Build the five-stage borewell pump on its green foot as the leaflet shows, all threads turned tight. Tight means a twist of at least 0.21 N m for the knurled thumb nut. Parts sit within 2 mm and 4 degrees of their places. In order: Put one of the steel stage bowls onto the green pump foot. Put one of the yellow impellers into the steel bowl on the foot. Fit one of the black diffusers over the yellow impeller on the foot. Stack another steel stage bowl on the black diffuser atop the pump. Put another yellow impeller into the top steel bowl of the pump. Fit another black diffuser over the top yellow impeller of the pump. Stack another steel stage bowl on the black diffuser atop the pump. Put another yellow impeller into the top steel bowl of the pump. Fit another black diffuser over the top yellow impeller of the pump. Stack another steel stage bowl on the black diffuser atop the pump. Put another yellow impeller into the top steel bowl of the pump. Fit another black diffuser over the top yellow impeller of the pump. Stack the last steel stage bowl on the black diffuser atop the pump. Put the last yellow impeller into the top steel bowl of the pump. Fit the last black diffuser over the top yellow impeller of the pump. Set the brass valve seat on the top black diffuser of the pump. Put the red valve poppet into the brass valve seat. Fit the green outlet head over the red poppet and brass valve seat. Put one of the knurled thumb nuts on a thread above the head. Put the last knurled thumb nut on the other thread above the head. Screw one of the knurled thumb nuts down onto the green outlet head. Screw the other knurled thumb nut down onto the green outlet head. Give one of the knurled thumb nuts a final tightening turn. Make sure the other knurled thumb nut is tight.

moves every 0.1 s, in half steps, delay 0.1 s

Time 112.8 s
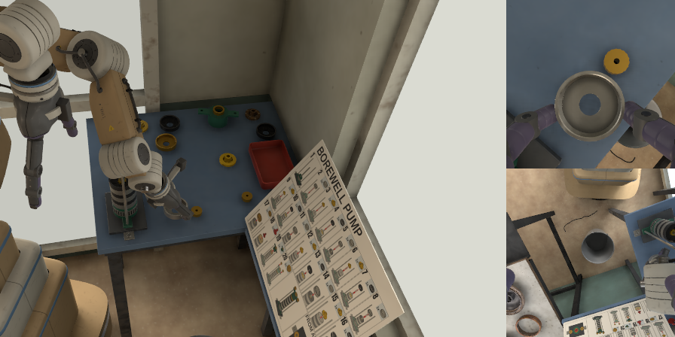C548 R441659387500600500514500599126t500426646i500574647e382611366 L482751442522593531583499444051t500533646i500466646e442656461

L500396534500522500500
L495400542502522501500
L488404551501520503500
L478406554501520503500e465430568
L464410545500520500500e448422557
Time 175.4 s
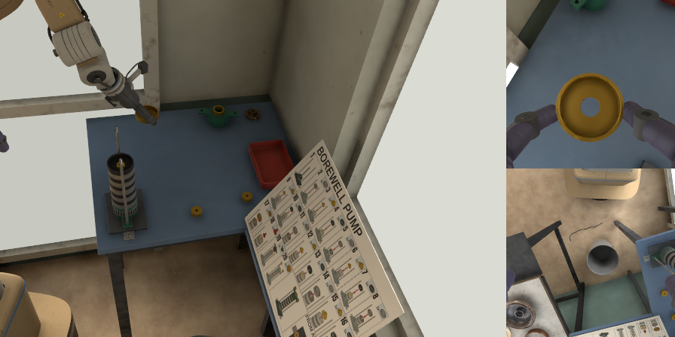C548 R418659376500600500509500600126t500426646i500574647e360612353 L455726491538586533567500425051t500533646i500466646e401642506

L445426442500518500500e462430475
L443434435501518503500e462434469
L443440431501520503500e459438464
L442446426499520502500e464446463
L446454421499518502500e473458462
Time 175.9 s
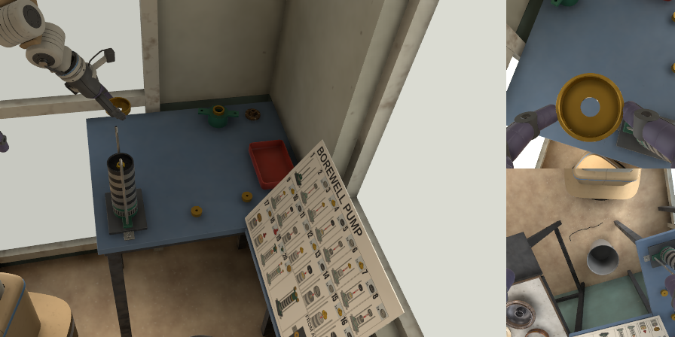C548 R418659376500600500509500600126t500426646i500574647e360612353 L441709474544586526552500415051t500533646i500466646e390624498

L457468412499518502500e489468450
L473490409499518502500e504480442
L494512408499520502500e526496435
L517532417499520502500e541514438
L540536437499518502500e544526456
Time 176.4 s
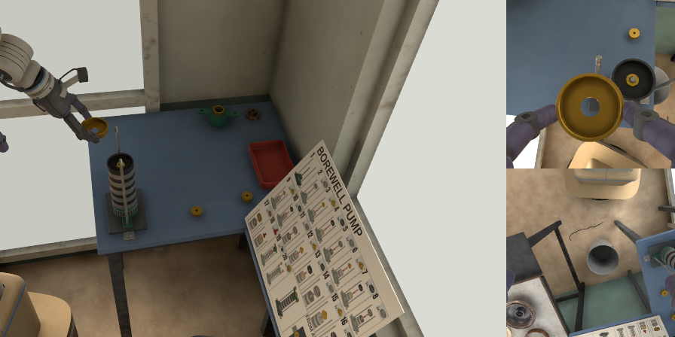C548 R418659376500600500509500600126t500426646i500574647e360612353 L437709451547586519536500407051t500533646i500466646e393620481

L551532460498516499500
L552522483498514499500e539536502
L547512499498512499500
L527504502
hold
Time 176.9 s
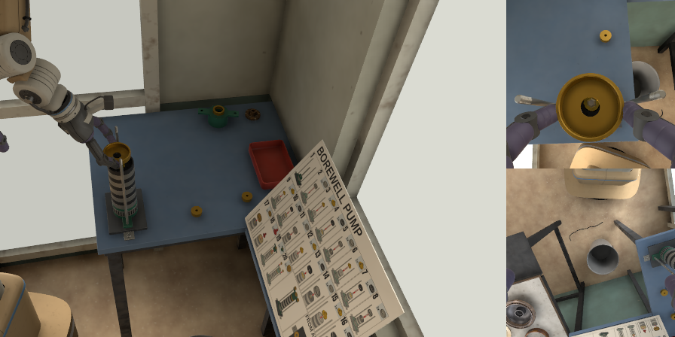C548 R418659376500600500509500600126t500426646i500574647e360612353 L449715446547587513526500403051t500533646i500466646e401627480

hold
L498494499501500498500
L500496500
L499502497501500496500
L499506497502500494500
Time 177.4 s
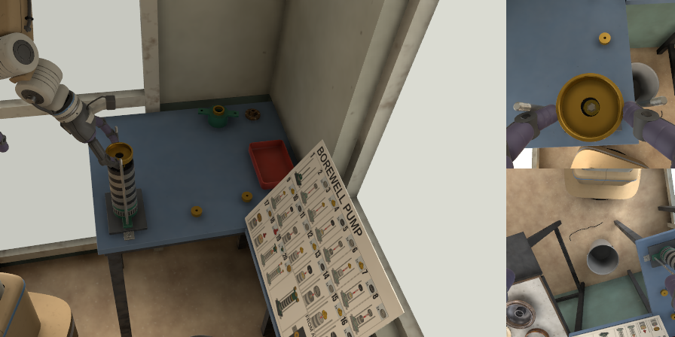C548 R418659376500600500509500600126t500426646i500574647e360612353 L450715446549586513526500403051t500533646i500466646e401627480

L498514499
L496520499
L497516497
L499510497
hold
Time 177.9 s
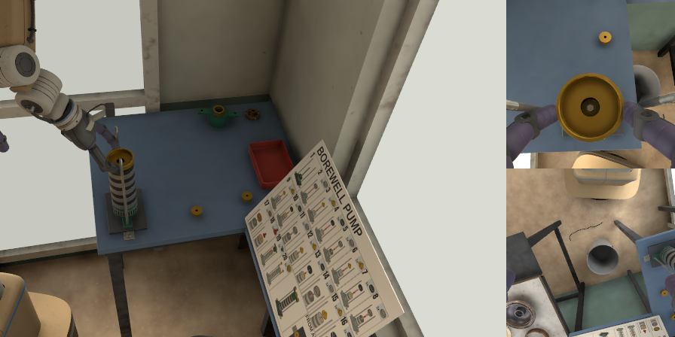C548 R418659376500600500509500600126t500426646i500574647e360612353 L450720446550585513526500403051t500533646i500466646e404630478

hold
L496496499
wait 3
L496498499t500488497i500518496
L496496499t500496499i500506499
Lt500501500i500499500
Lt500501500i500498500
hold
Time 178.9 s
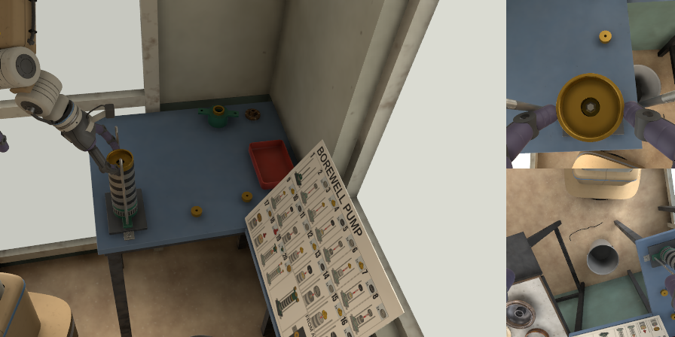C548 R418659376500600500509500600126t500426646i500574647e360612353 L449720446550585513526500403055t500536646i500464646e404630478

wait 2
L487492496i500501500
L475486494
L465476503500502500500
L462468521t500495500i500506500
L462458546500504500500t500489500i500512500
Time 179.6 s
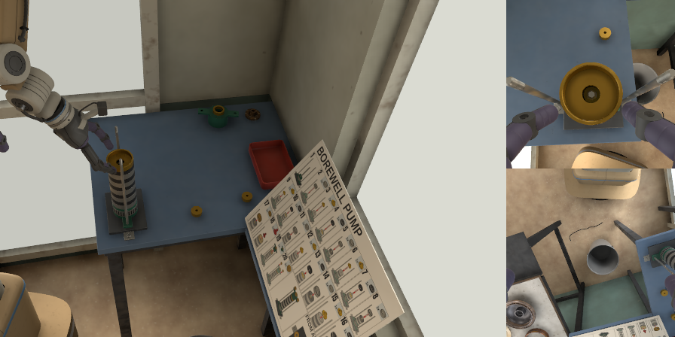C548 R418659376500600500509500600126t500426646i500574647e360612353 L444717447551585513525500403054t500535646i500464646e399626481

L469450568t500489500i500512500
L484442575502504501500t500489500i500511500
L502436572502504501500t500499500i500501500e440498586
L526432555502504501500t500496499i500507498
L545428536t500496500i500504500
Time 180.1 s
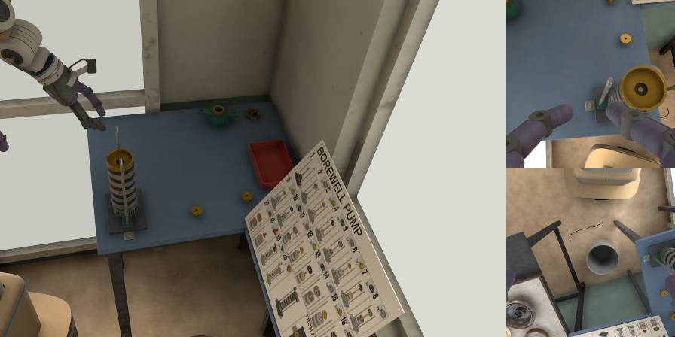C548 R418659376500600500509500600126t500426646i500574647e360612353 L441702465552585511521500402029t500523646i500477646e385624504

L555430524501502498500t500496501
L553444517501504498500t500497501i500502501
L533482509t500497499i500505499
L512512502t500490496i500514495
L501514498t500497499i500503499
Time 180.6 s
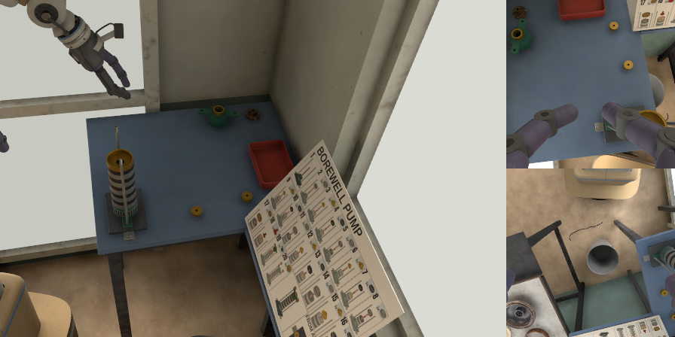C548 R418659376500600500509500600126t500426646i500574647e360612353 L453691470551585509518500402016t500516645i500484646e385625505

Lt500503502i500497502
Lt500506502
hold
Lt500501500 B500500499
B501501493
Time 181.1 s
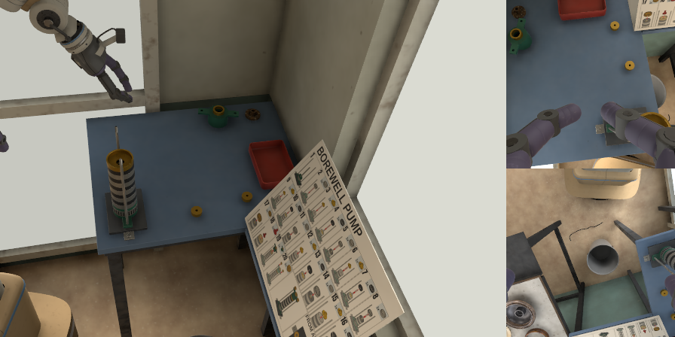C548 R418659376500600500509500600126t500426646i500574647e360612353 L453693470552585510518500402017t500518646i500484647e386625505

B502504482
B503507468
B504509456
B506510446
B507512437
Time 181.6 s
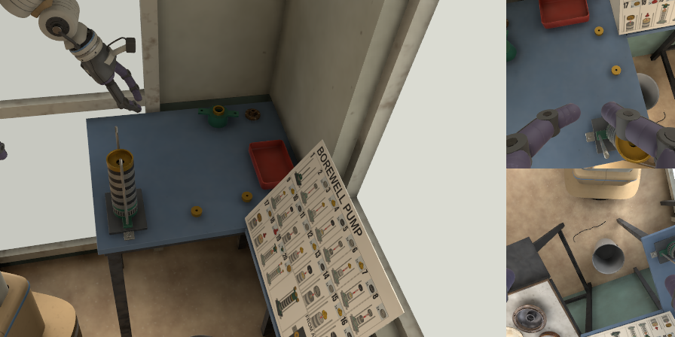C548 R417659370500600500520500598126t500426646i500574647e356612353 L462693460553585504507500400017t500517646i500483647e401625501

B508514429
B508514427
B508514427
B508514426
B507513431
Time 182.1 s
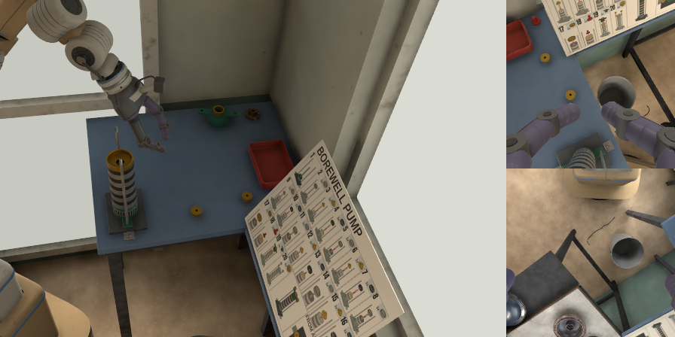C548 R411659356500600500546500589126t500426646i500574647e348612356 L479693430552585489480500402017t500517646i500483647e432625486

B507513436
B506511446
B505509456
B503506468
B502503482
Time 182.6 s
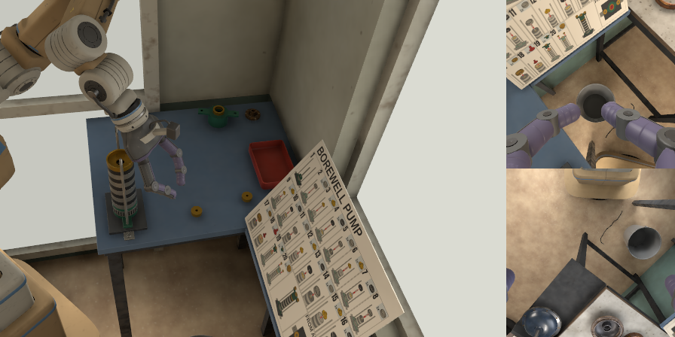C548 R404659347500600500563500578126t500426646i500574647e342612359 L486693405548585479460500408017t500517646i500483647e450625471

hold
hold
hold
L518516521 B500500500
L541538541
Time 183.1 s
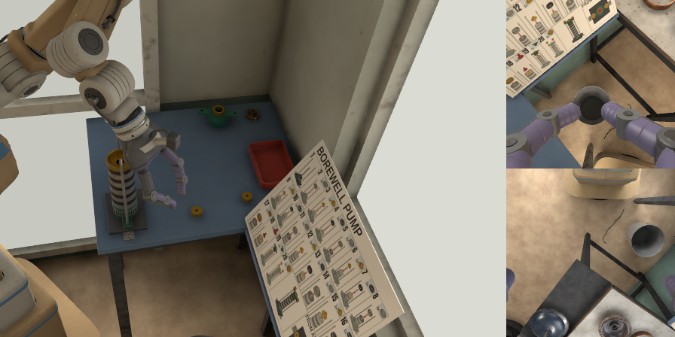C548 R403659346500600500565500576126t500426646i500574647e342612360 L487693403548585478458500409017t500517646i500483647e452627472

L555548552500502500500
L560550555
L560552560501502498500
L558550559e524568554
L561546564e522578556
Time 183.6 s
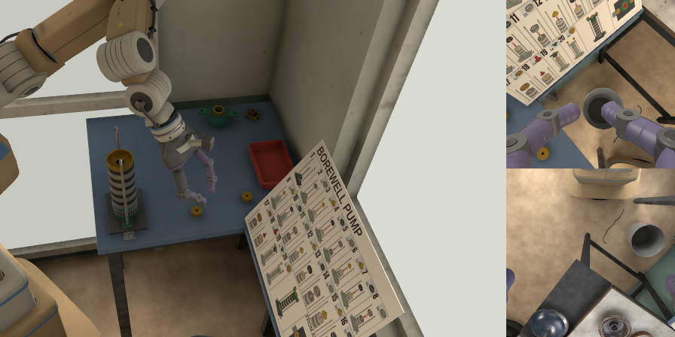C548 R403659346500600500565500576126t500426646i500574647e342612359 L503707417547585477457500410017t500517646i500483647e460642486

L564538569499502497500e510570554
L566526574e500560551
L564514574e500556540
L561508577501500498500
L561504577
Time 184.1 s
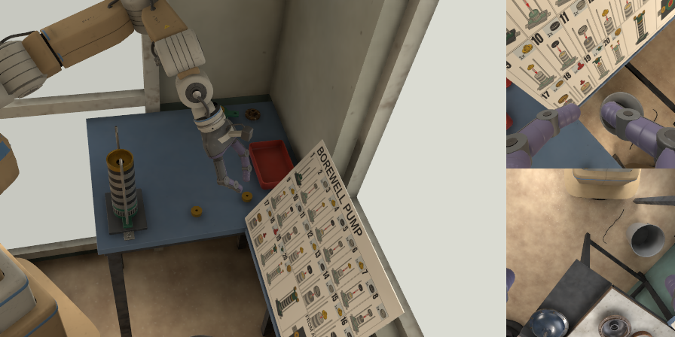C548 R403659346500600500565500576126t500426646i500574647e342612359 L522716437547585476456499410017t500517646i500483647e460659499

L563500577501502496500
L563498577
L565498578
L563498571501500498500
L557506559501502498500e510482476
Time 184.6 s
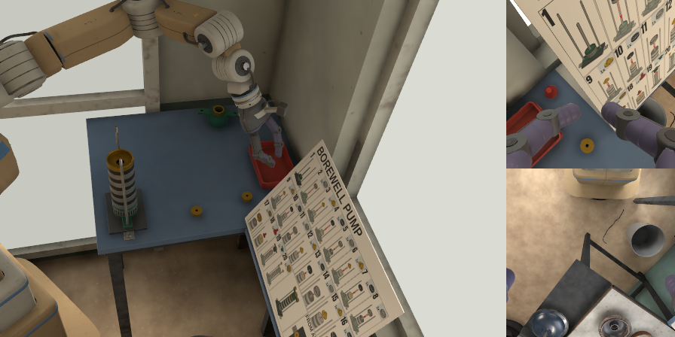C548 R403659346500600500565500576126t500426646i500574647e342612359 L540718458547585475454499411017t500517646i500483647e460662501

L550520548e512478470
L542542533e516500471
L537566521501500496500
L532584512
L526594504499502497500
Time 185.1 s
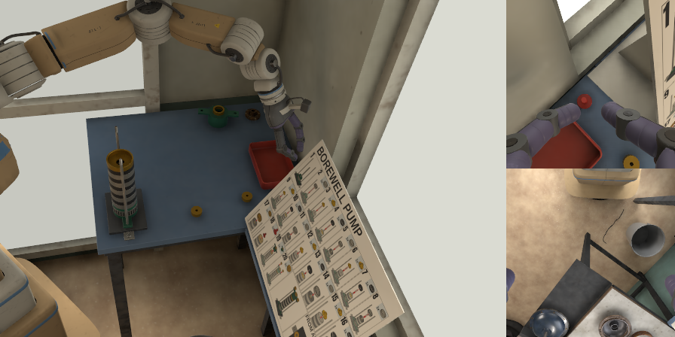C548 R403659346500600500565500576126t500426646i500574647e342612359 L552728468547585475453500412017t500517646i500483647e464662494

L520592496499502497500
L515586492
L510574489499502497500
L506560489
L499534491
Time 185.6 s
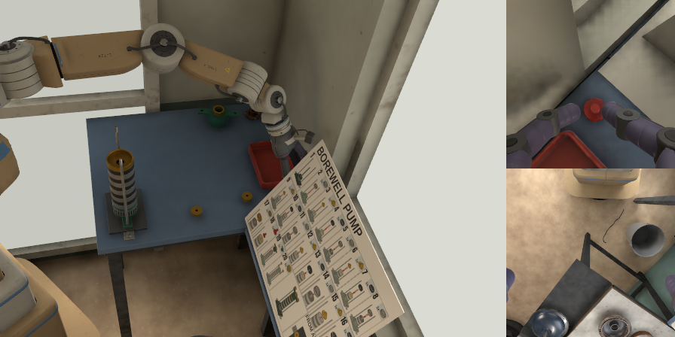C548 R403659346500600500565500576126t500426646i500574647e342612359 L559753469547584474452500412017t500517646i500483647e469676486

hold
hold
hold
hold
hold
hold
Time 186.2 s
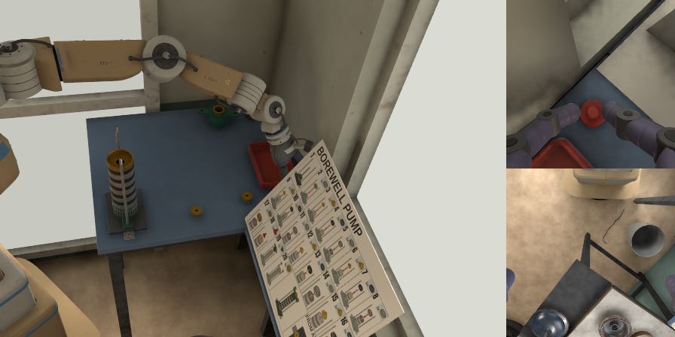C548 R403659346500600500565500576126t500426646i500574647e342612359 L559757468548584474452500412017t500517646i500483647e470679484

L494494498
hold
L494494498
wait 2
L496512499
L496528499t500495500i500505500
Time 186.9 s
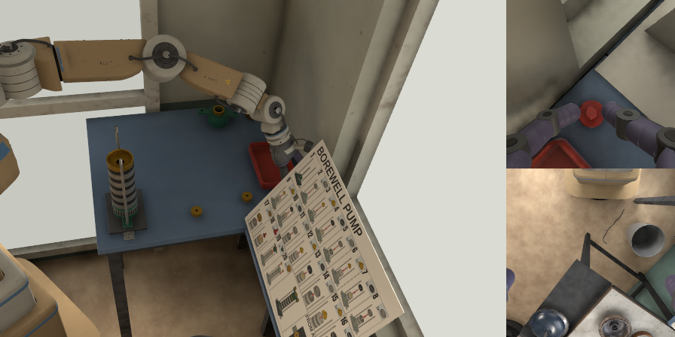C548 R403659346500600500565500576126t500426646i500574647e342612359 L559759468548584474452500412017t500517646i500483647e470680483

L495526496
L494516498t500495500i500505500
Lt500495500i500506500
Lt500498499i500504498
Lt500495498i500509496
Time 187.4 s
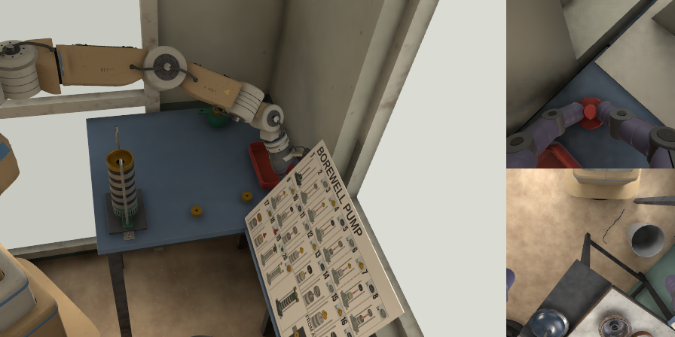C548 R403659346500600500565500576126t500426646i500574647e342612359 L559763468548584474452500412008t500512646i500488648e470684482

Lt500492496i500514493
Li500512494
Lt500491496i500512495
hold
hold
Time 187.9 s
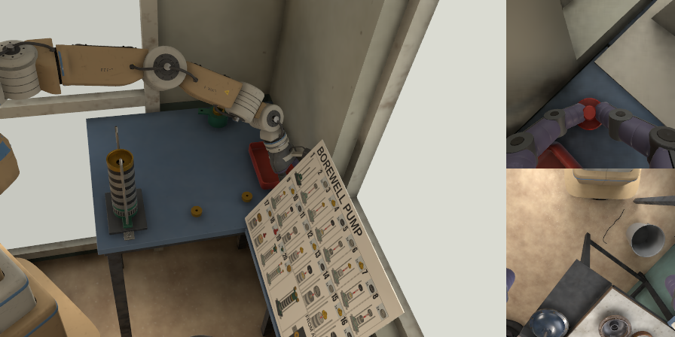C548 R403659346500600500565500576126t500426646i500574647e342612359 L559764468548584474452500412004t500511645i500490645e470684482

Lt500493497
hold
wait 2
L494480500
L494460500
L490436505502498501500
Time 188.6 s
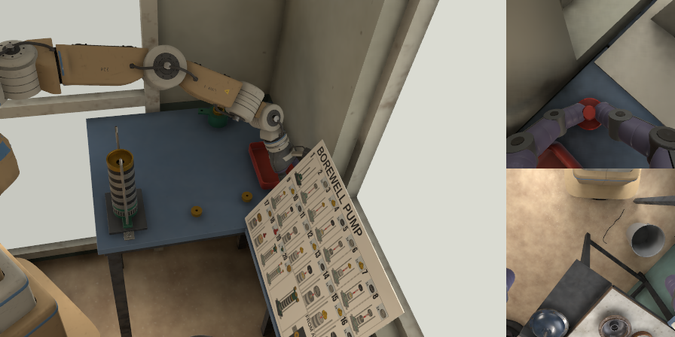C548 R403659346500600500565500576126t500426646i500574647e342612359 L559761468548584474452500412005t500511645i500490646e470681483

L483414507502496501500
L479398508500496500500
L477394507500496500500
L477394507499494502500
L476398503499494502500
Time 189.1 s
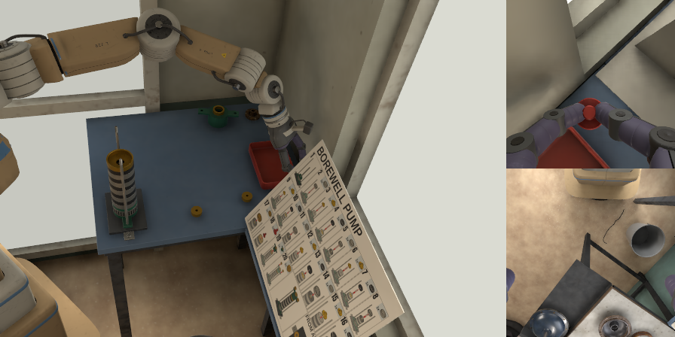C548 R403659346500600500565500576126t500426646i500574647e342612359 L556737469549583475455501411005t500511645i500489646e465665494

L467410485
L453420464501496503500e486484517
L442428447501494503500e489492515
L436436437501494503500
L435440430500494500500
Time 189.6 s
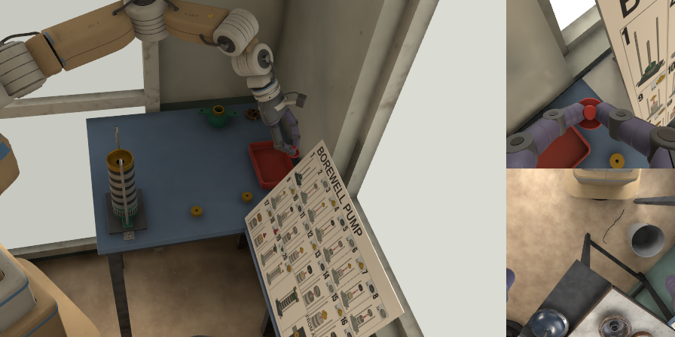C548 R403659346500600500565500576126t500426646i500574647e342612359 L545716461550584478459500409006t500511645i500489647e460660500

L432444425
L433448423499496502500
L431452421499494504500e504456468
L431454421499494502500e502450463
L431456423501496503500e502450456
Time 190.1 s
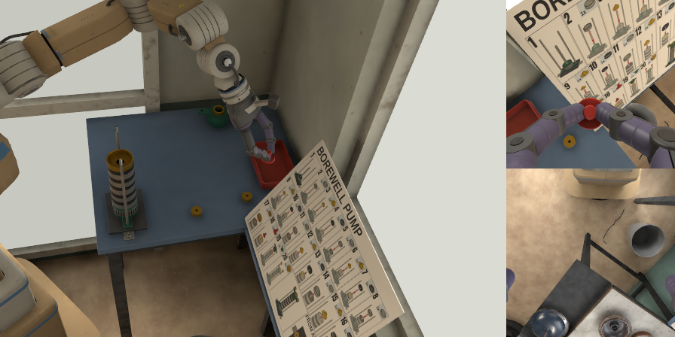C548 R403659346500600500565500576126t500426646i500574647e342612359 L527703441551583480464500407007t500511645i500488647e460651495

L429456420499496502500e496440448
L429458420499496502500e487432443
L429460422499494502500e483432437
L427462421499494502500e480436432
L427468421499496502500e478444432
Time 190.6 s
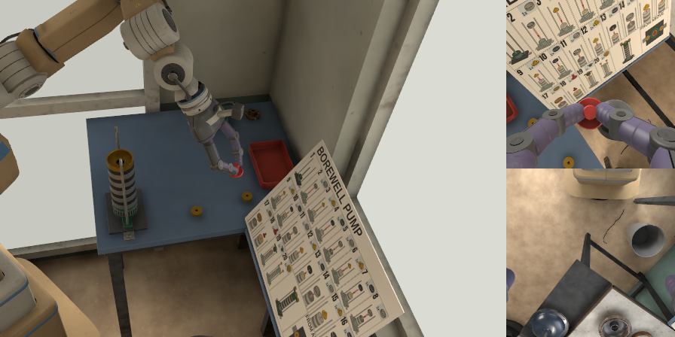C548 R403659346500600500565500576126t500426646i500574647e342612360 L509692420552583483469501405007t500511645i500488647e456634480

L423474420499496502500e469442427
L424486423499496502500e470452425
L427498428499496502500e478470427
L440516445
L461526466500498500500
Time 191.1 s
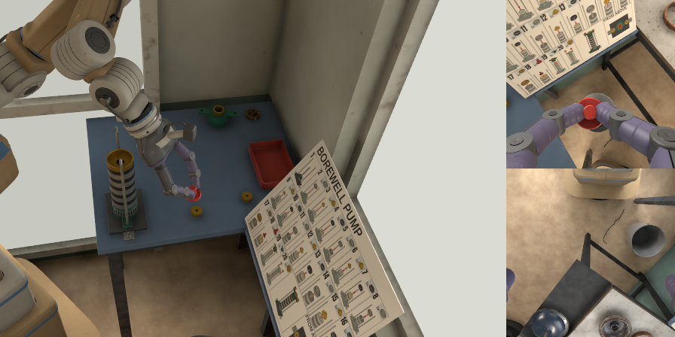C548 R403659345500600500565500576126t500426646i500574647e342612360 L489689400553584485473500404007t500511645i500488647e449623461

L482520486
L493506496i500514494
hold
hold
hold
